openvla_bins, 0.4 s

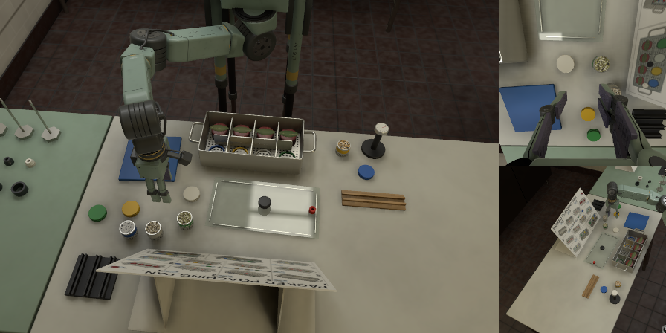R -212 47 964, 0 56 83, -10 82 -56, 54. Base. Camera 933, 0 -57 -82

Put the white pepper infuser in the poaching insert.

106 175 121 128 128 128 114 128 128 128
